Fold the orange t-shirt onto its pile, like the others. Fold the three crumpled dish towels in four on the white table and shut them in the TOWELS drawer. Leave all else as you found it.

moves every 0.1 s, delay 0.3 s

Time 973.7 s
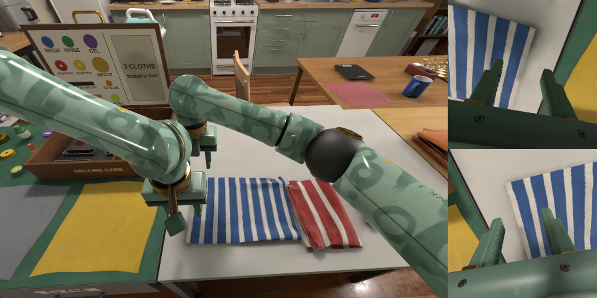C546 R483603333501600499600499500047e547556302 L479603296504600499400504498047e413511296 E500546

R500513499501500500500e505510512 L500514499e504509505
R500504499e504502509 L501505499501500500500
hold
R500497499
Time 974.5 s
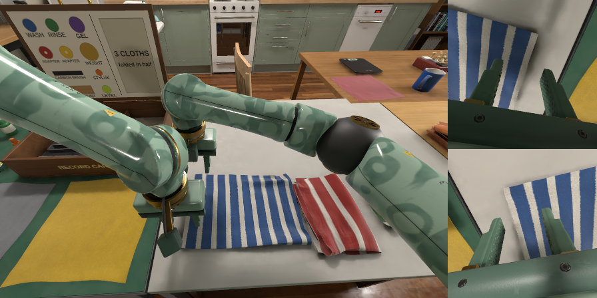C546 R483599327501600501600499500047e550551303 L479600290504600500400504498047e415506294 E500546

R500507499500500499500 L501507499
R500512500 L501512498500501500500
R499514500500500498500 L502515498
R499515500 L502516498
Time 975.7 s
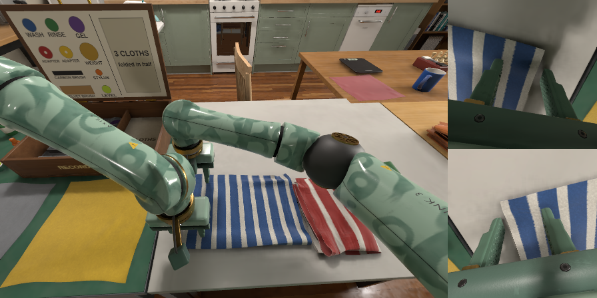C546 R482613327505600500600495500047e546558300 L481612288505600499400505500047e419515298 E500546

hold
L500500500
R500501499
R500502499 L500501500
R500503500 L500501499
R500503500
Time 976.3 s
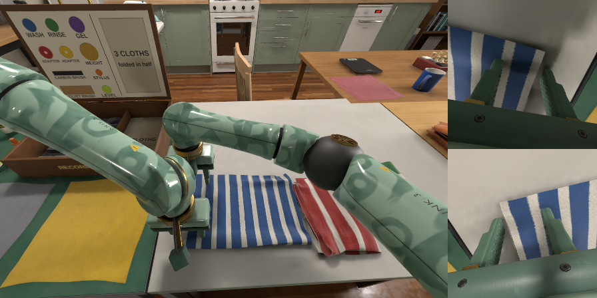C546 R482613327505600500600495500047e546559300 L481613288505600499400505500047e419516299 E500546

R500503499 L500501499
R500503499
L500501500
hold
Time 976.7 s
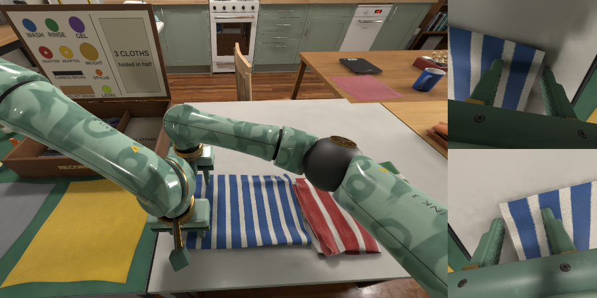C546 R482615327505600500600495500047e546560300 L481614288505600500400505500047e419516299 E500546

R500502499 L500501500
R500502499500500499495 L501501500500500500494
hold
R501502500 L501501499
hold
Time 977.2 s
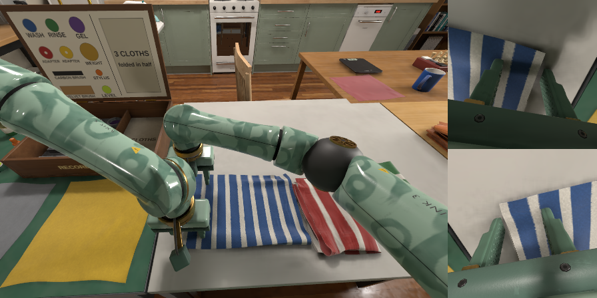C546 R482615327505600500600495500047e546560300 L481614288505600499400505500047e419517299 E500546

R501503500
hold
L501502500
R501502500
hold
R501503499499500500497
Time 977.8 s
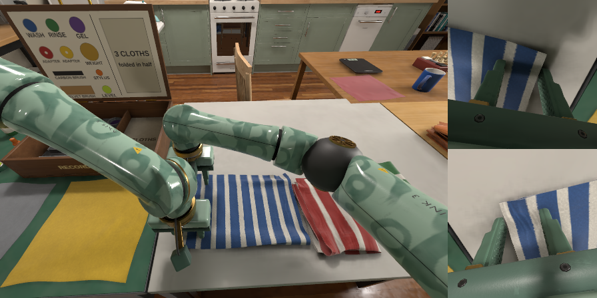C546 R482615327505600500600495500042e546560300 L481614289505600500400505500042e420517300 E500546

R501503499499500500490 L500501499
R501502500500500500505
R500502500500500500510
hold
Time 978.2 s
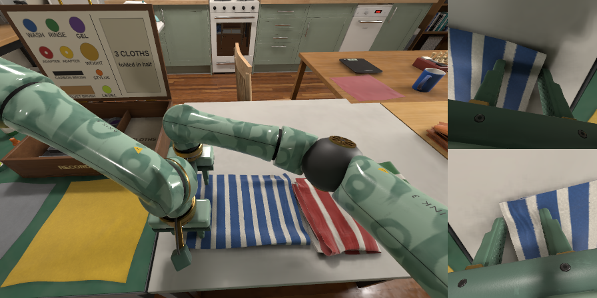C546 R482615327505600500600495500040e546560300 L481614289504600499400504500042e420517300 E500546

R501502499500500500490 L501502500500500500492
hold
R501503500499500500503 L502501500
R501503500499500500500
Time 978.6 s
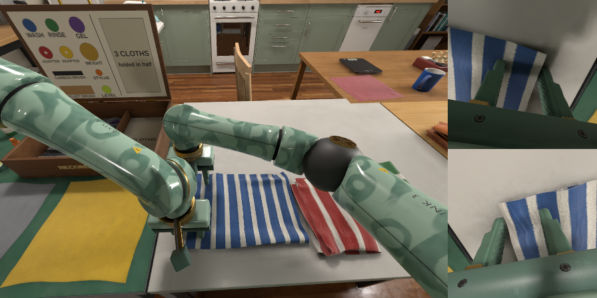C546 R482615327505600500600495500042e546560300 L481614288505600500400505500041e420517300 E500546

R501502500500500500493 L501501499500500499496
L501502499
hold
R501503499
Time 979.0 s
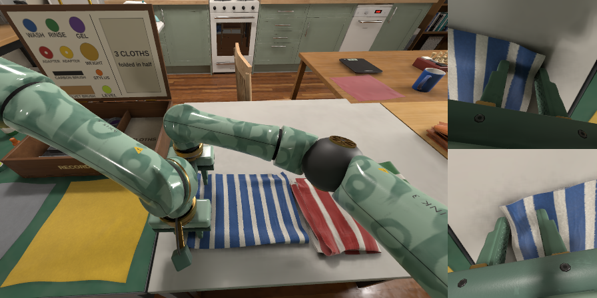C546 R482615327505600500600495500036e546560300 L481614289505600500400505500033e420517300 E500546

R501503499499500500495 L501501500500500500494
hold
L501502500
R501502499
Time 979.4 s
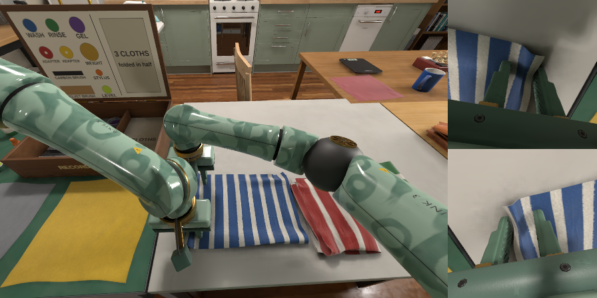C546 R482615327506600500600494500029e546560300 L482614288505600500400505500030e420517300 E500546

R501502499500500501494 L500502500500500500495
R501503500 L501501500
L500502499
hold
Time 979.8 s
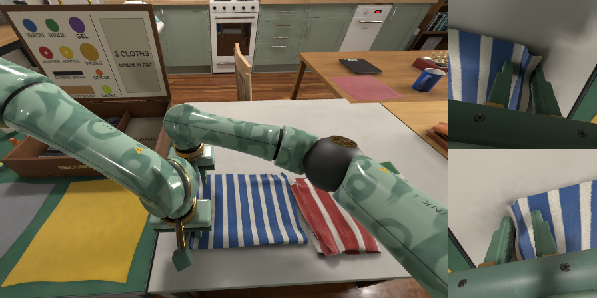C546 R483614327506600500600494500019e546560300 L482614289505600500400505500019e420517300 E500546

R501502500500500500494 L500502500500500501494
hold
R501503500 L500501500
R500500500 L500500500500500500500
hold
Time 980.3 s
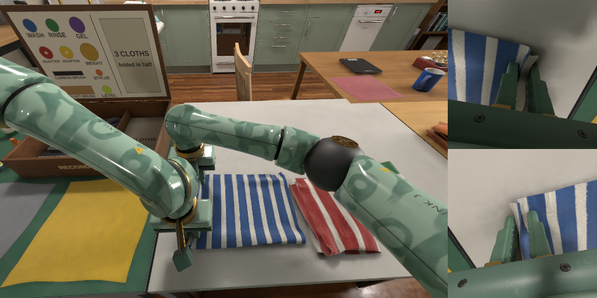C546 R483614327505600500600495500013e546560300 L482614288505600500400505500013e421517300 E500546

hold
hold
hold
R500500500500500500494 L500500500500500500494
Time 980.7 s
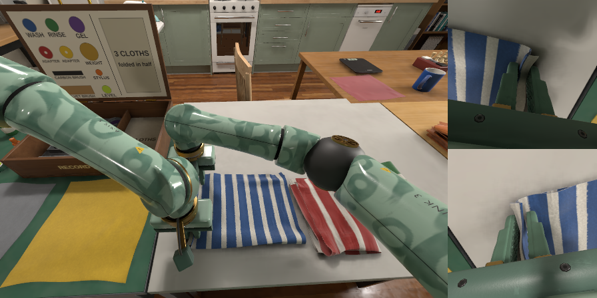C546 R483614327505600500600495500013e547560300 L482614288505600500400505500013e421517300 E500546

R500500500500500500494 L500500500500500500494
R500500500500500500495 L500500500500500500494
hold
hold
hold
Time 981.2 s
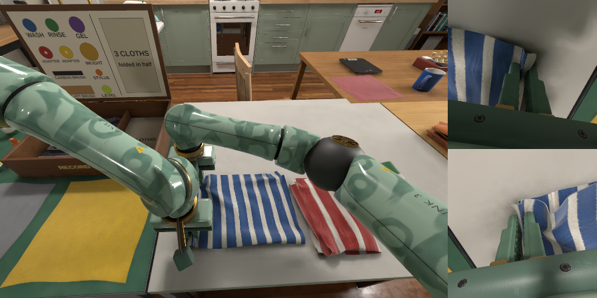C546 R483614327505600500600495500007e546560300 L482614289505600500400505500009e421517300 E500546

R500501499500500500490
hold
hold
hold
hold
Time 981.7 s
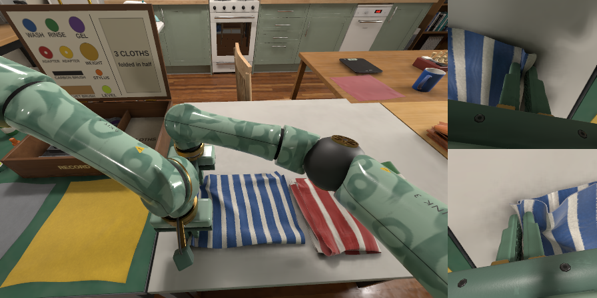C546 R483614327505600500600495500005e546560300 L482614289505600500400505500008e421517300 E500546

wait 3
R501496500 L501496499
R503491500 L503491499
R506485500 L506485499500500501500
R508482499 L508482499
R509481499500500501500 L510481500500500501500
R510482500 L510482500500500501500
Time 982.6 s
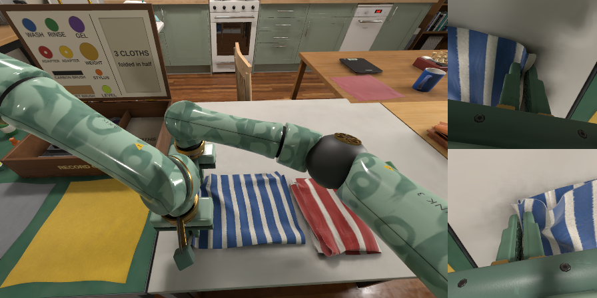C546 R484612327505600500600495500005e547559300 L483612288505600500400505500008e421515299 E500546

R513483500500500502500 L512483500500500502500
R514484499500500502500 L515484500
R516485499500500503500 L517485499500500502500
R516486500500500503500 L516487499500500502500
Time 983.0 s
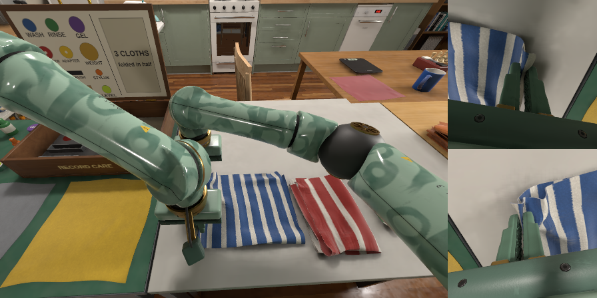C546 R488604327504600500600496500005e552554302 L487604289503600500400503500008e424509298 E500546

R517488500500500503500 L517488500500500502500
R518490499500500503500 L518490500500500502500
R519492499500500504500 L519492500500500503500
R519493500500500504500 L519493500500500503500
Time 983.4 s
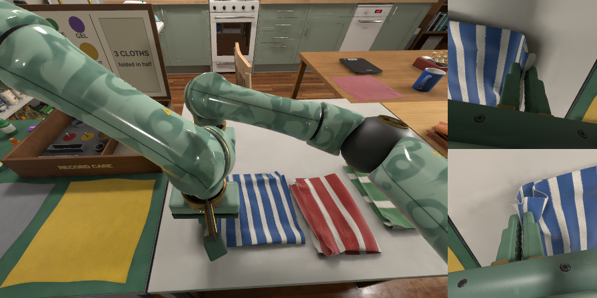C546 R494598327500600501600500500005e561552303 L494598289500600500400500500008e431505297 E500546

R516495500500500503500 L516495500500500502500
R511497499499500502500 L511497500500500501500
L505498500
R501499500500500501500
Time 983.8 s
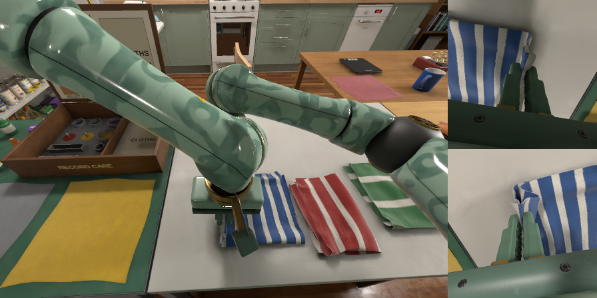C546 R502595327495600501600505500005e570551302 L501595289496600500400496500008e440502296 E500546

hold
hold
R500500499
B500499500
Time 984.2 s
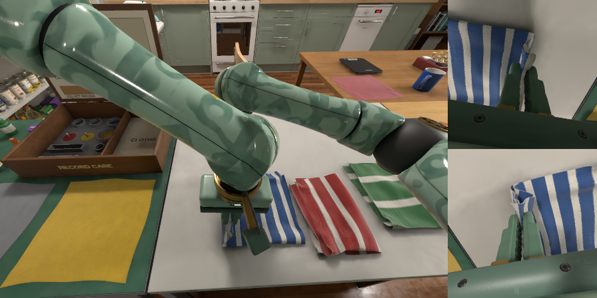C546 R504595327493600500600507500005e574552302 L504595289495600500400495500008e444502296 E500546

B500491500
B500478500
L503500499500500501500 B500469500
B500470500
B500480500
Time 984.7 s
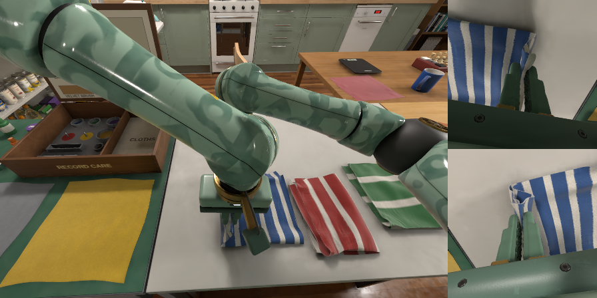C546 R504595327493600500600507500005e574552302 L504595289496600500400496500008e443502296 E500546

L497499500
hold
hold
hold
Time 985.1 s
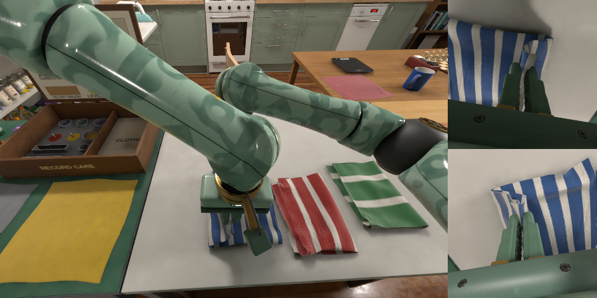C546 R504595327492600500600508500005e573552302 L503595289494600500400494500008e443502296 E500546

hold
hold
hold
hold
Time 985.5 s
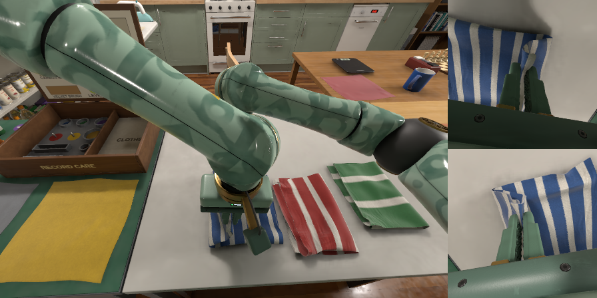C546 R504595327493600500600507500005e574552302 L504595289495600500400495500008e444502296 E500546

R504501500500500502500 L505500499500500501500
R509502500500500503500 L509502499500500502500
R514504500500500505500 L514504500500500504500
R516506500500500506500 L517505500500500505500
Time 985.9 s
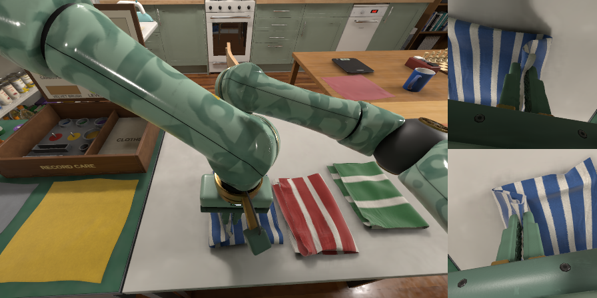C546 R504595327493600500600507500005e574552302 L504595289495600500400495500008e444502296 E500546

R517508499500500507500 L518506500501500505500
R517509499500500507500 L517508500501500505500
R516510500500500507500 L515510501500500505500
R515511500500500507500 L515511501500500504500e522516501
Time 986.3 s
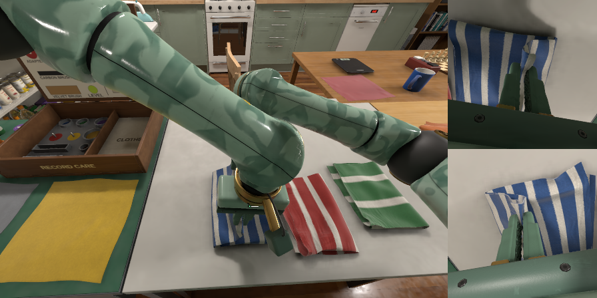C546 R510597327485599500599515500005e581556299 L510597289489599500401489500008e452503295 E500546

R514512500500500507500e511509491 L514512501500500504500e518522504
R513513500500500506500e516517486 L513513501500500504500e516526504
R513515500500500506500 L512515501500500504500e515527504
R512514500500500506500 L511514502501500504500e513526503
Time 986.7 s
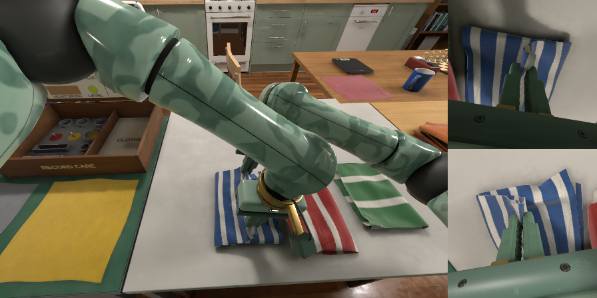C546 R516602327475597500597525500005e591563294 L516602289482598500402482500008e463508295 E500546

R509510499500500504500 L509511501501500503500e511520501
R506508499500500503500 L506507500500500502500e508516501
L502504500500500501500
hold
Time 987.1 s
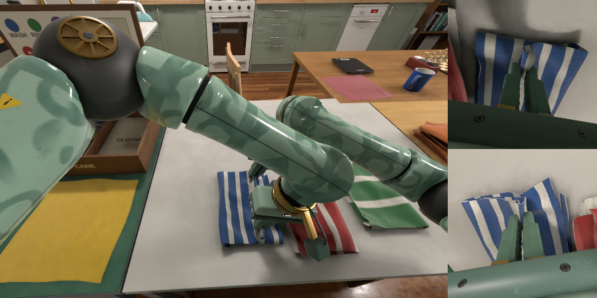C546 R522608327467595500595533500005e597570288 L521607290476597500403476500008e469519296 E500546

hold
L500499499
hold
R500500500500500500515 L500500499500500500513
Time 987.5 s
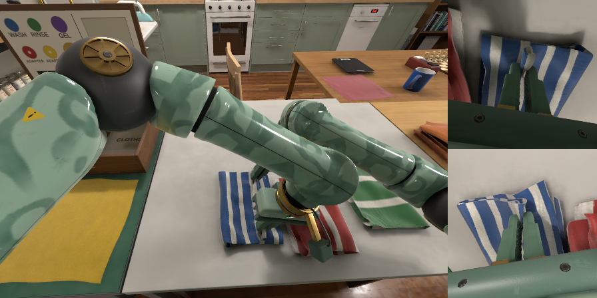C546 R523609327466594500594534500005e599571285 L523609290474597500403474500008e471523296 E500546

hold
hold
hold
L500499500
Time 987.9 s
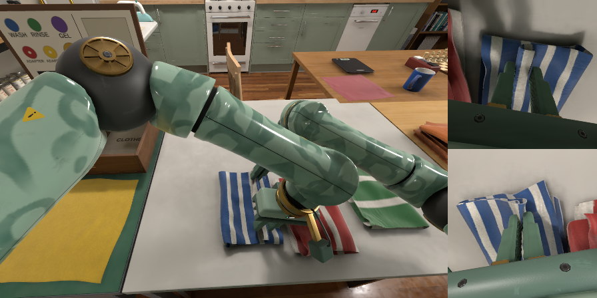C546 R523609327466594500594534500018e599571286 L523609290474597500403474500021e471523296 E500546

hold
L501499500
R505500499500500499500 L506500499500500499500
R511501499500500498500 L512501499500500497500e502510501
R519500500501500497500 L519500499501500496500e504516501
R524499500500501496500 L523499500501500495500e506517500
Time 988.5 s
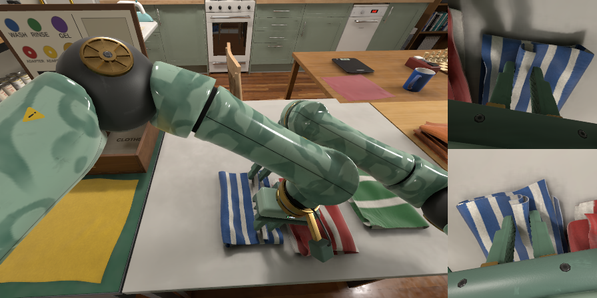C546 R523609327466594500594534500020e599572285 L523609290474597500403474500021e471523296 E500546

R523495500500502495500 L520496500500502495500e504511500
R519492500499503494503 L514492500499505495503
R514487499498506494500 L508487499499509494500
R511482499498509494505 L505483498499513494500
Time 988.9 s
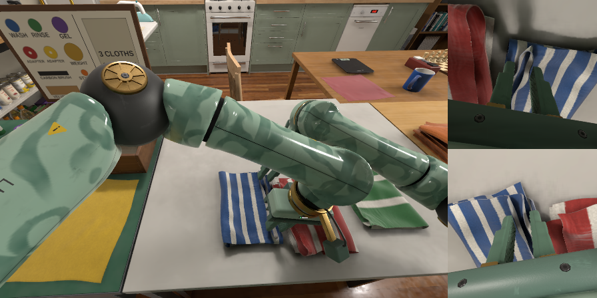C546 R531610327470596500596530499020e603570284 L531609290480598500402480501021e473528296 E500546

R509479499498509494500 L502481497498515494500
R509479500498509494500 L501482497498515495505
R509480500498511495500 L500485498499515496500
R510482499498513496505 L499487497499516498503
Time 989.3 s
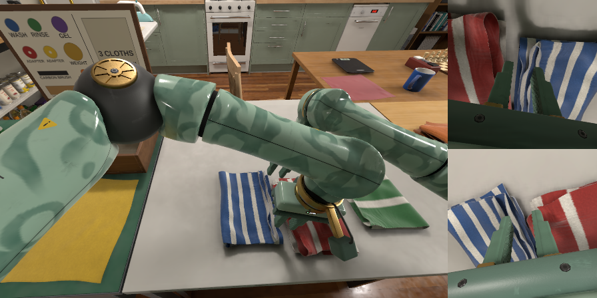C546 R537603327479598501597521489025e606564284 L535603289489599501402489515024e471528297 E500546

R510483498498514497500 L497488496499516499500
R510484497498514497500 L495488496499515499503
R510484497499514496500 L493489496499515499500
R511484497499514496504 L492490496499516499504
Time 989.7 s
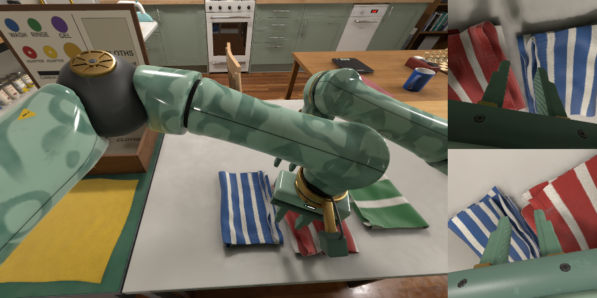C546 R541596327485599501595514472030e607556286 L534597288494600500408494538032e467527299 E500546

R511484497499514497500 L491491496500516499500
R511485496498514497500 L491491496500516499503
R511485496498514496500 L491492496499516500500e488505504
R511486495498514496505 L490493496499516500503
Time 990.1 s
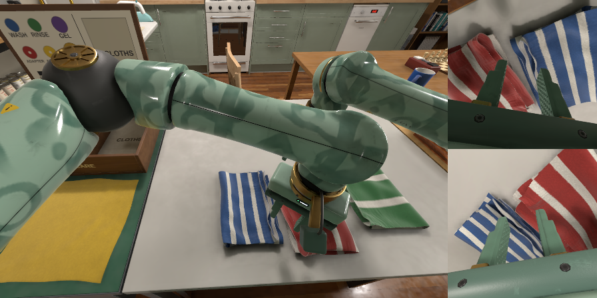C546 R546589325491600502588509453034e609548286 L531592287497600501418497558039e463526300 E500546

R512487495499514497500 L490494496499515499500
R513487495499514497500 L490495496500515499503
R513488495499514497500 L491497496500516500500
R513489495500514497503 L491499496499516500500
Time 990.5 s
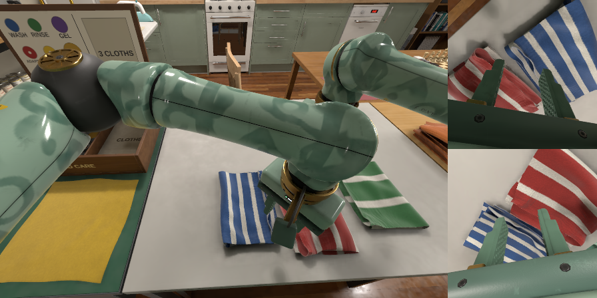C546 R550583324496600501576504435039e612541284 L527589286498600501434498575045e458528302 E500546

R514490494502514499500 L491499496499515500500
R515490492504514501500 L491500497500515500500
R516491491504515501500 L492500497500515500500
R517491491504515501500 L492500496500515501500
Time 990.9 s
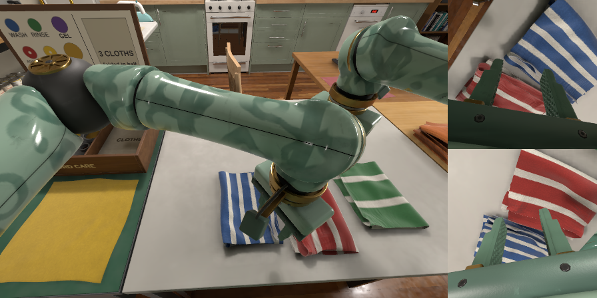C546 R556579322500600502561501421042e614536282 L523588284500600500453500588048e454530303 E500546

R517492490505515501500 L491500497500515501500e493509502
R518492489505515501503 L491501497500515500503
R519493488505515502500 L491502497500515500500
R519493488504514502500 L491502497500514501500
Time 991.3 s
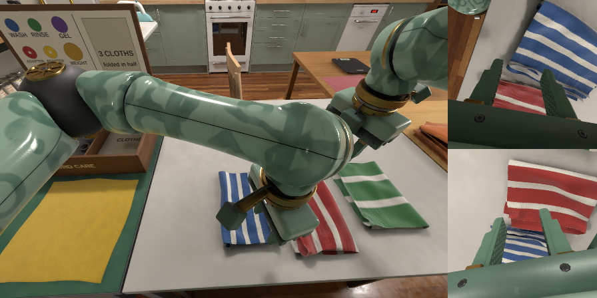C546 R563575318499600508543508410042e621533275 L520588283500600500474500597048e450532304 E500546

R516495489503512501500 L493502497500511501500
R510496493502508500500 L495501498500508500500
R505498496501504500500 L497500499500504500500
hold
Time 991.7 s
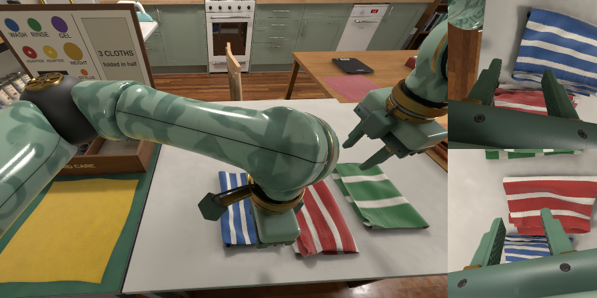C546 R571572313499599516522515404045e627532265 L516589283500600500495500600051e447536305 E500546

L500500499
hold
L500500500
L500503501
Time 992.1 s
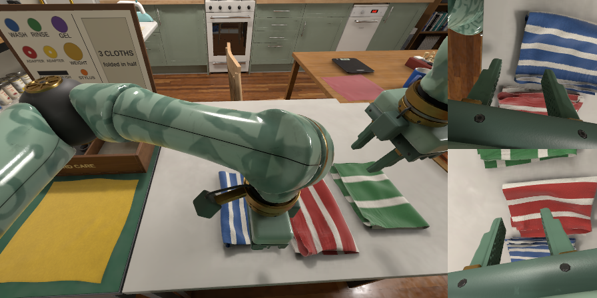C546 R573572312500599517517517403045e629532261 L515589282500600500500500600051e446537305 E500546

L500508501501500500500
L500513502502500500500
L501516503503501500500
L501517504503501500500e501516499
L500517504503500500500e501516499
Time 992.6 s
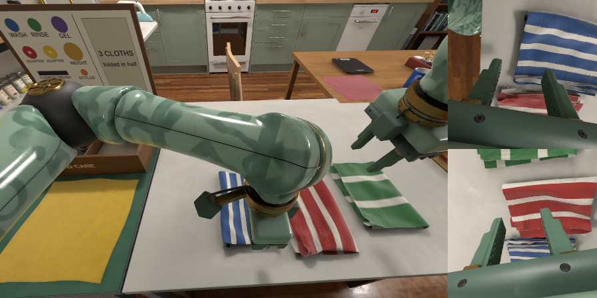C546 R573572312500599517517517403045e629532261 L515591283500600501500499600051e446538305 E500546

L500517503503500500500e501514499
L500517503503500500500e501513499
L500517503503500500500e501513499
L499517502503500500500e500514498
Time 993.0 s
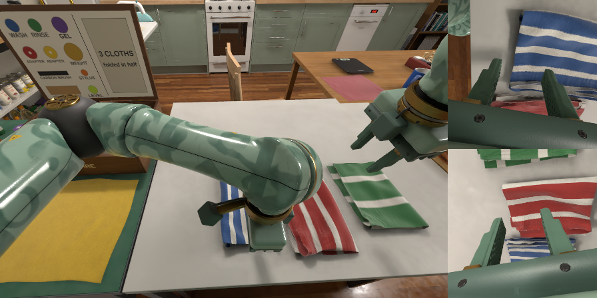C546 R573572312500599517517517403045e629532261 L516598284500600505500495600051e446544305 E500546

L499517502503500500500
L500516502503500500500
L500514501
L500509501501500500500
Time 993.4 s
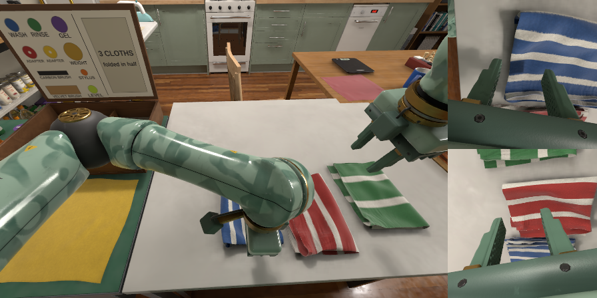C546 R572572312500599517517517403045e629532261 L516605285500600509500491600051e447549304 E500546

L499504500
hold
L500500499
hold
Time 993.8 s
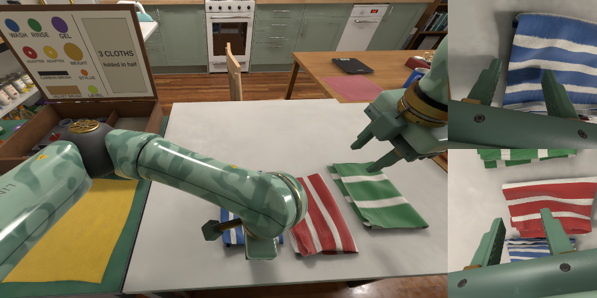C546 R573572312500599517517517403045e629532261 L516611286500599511500489599051e447554303 E500546

hold
L500500500
L500501500
hold
L500501499
hold
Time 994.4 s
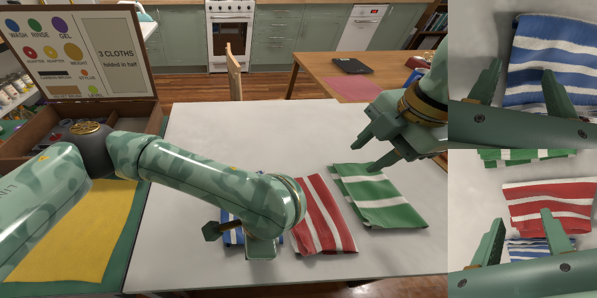C546 R573572312500599517517517403045e629532261 L516612286500599512500488599051e447554303 E500546

L500501500
hold
hold
L499501499
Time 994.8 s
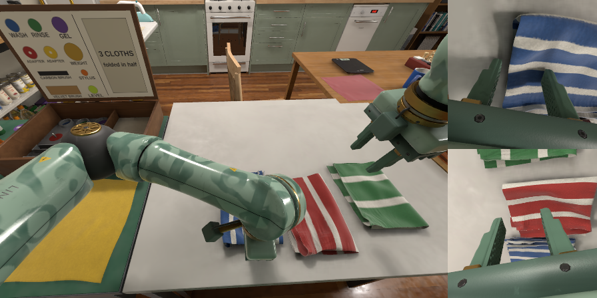C546 R573572312500599517517517403045e629532261 L516613286500599511500489599051e447555303 E500546

hold
hold
L500500500501500500495
L500501501
L500501502501500500494
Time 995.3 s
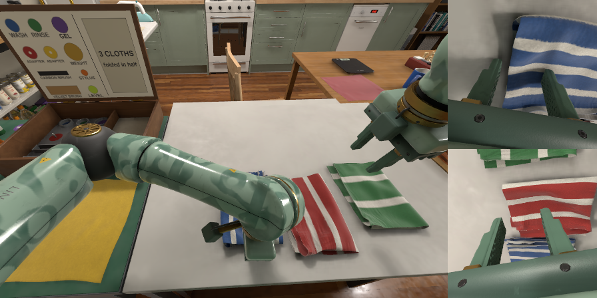C546 R573572312500599517517517403045e629532261 L516613286500599511500489599051e446555303 E500546

L500501503501500500500
L500501503502500500495
L500501504503500500500
L500501503503500500491
